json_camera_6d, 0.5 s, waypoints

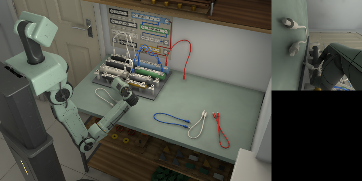R -85 -36 1895, 25 -15 96, -85 -51 14, 9, tips 22 36 129, 23 77 131, 8 52 89, -13 48 80. Base. Camera 1249, -4 -76 -65
{"arm": {"position": [-0.085, -0.036, 1.895], "rotation": [-0.466, 0.847, 0.255, -0.849, -0.509, 0.141], "gripper": 0.009, "thumb": [0.022, 0.036, 0.129], "index": [0.023, 0.077, 0.131], "middle": [0.008, 0.052, 0.089], "ring": [-0.013, 0.048, 0.080]}, "base": [0.000, 0.000, 0.000]}

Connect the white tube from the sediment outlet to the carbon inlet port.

{"arm": {"position": [-0.081, -0.039, 1.905], "rotation": [-0.473, 0.844, 0.253, -0.847, -0.514, 0.134], "gripper": 0.007, "thumb": [0.022, 0.037, 0.129], "index": [0.023, 0.075, 0.131], "middle": [0.008, 0.052, 0.089], "ring": [-0.013, 0.048, 0.080]}, "base": [0.000, 0.000, 0.000]}
